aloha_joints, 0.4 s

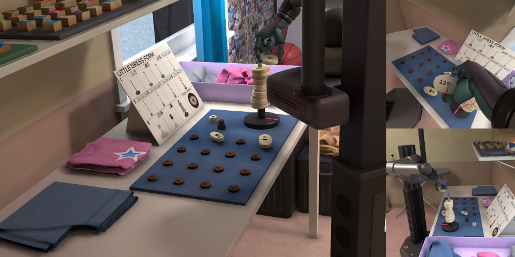R joints 68 89 92 94 -48 76 -36, 463 -23 286, -37 16 -91, 40 92 0, 32, tips 15 13 125, 15 76 125, 7 44 66, -10 42 59, -22 41 53. Torso joints 796. Base. Camera -1131 863 783, 87 -33 -37, -38 -92 -7
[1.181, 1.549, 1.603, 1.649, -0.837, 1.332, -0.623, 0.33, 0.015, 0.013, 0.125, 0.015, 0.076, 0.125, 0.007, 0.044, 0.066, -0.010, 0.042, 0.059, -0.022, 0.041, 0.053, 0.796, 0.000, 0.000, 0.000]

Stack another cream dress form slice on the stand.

[1.187, 1.469, 1.620, 1.489, -0.825, 1.222, -0.433, 0.17, 0.015, 0.021, 0.124, 0.016, 0.069, 0.124, 0.007, 0.044, 0.066, -0.011, 0.041, 0.059, -0.021, 0.040, 0.054, 0.792, 0.000, 0.000, 0.000]
